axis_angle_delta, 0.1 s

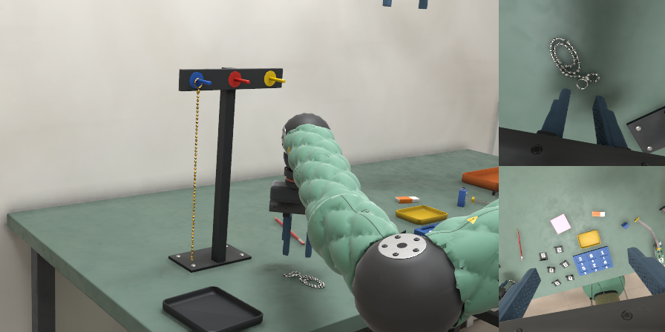R 921 60 505, 0 0 -100, 0 -100 0, 110. L 654 541 48, -1 0 -100, 64 77 -1, 30. Camera -252 1274 482, 80 -55 -24, -55 -83 6

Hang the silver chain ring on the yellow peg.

right position: 0.0 0.0 0.0
left position: 0.0 -0.1 -1.6
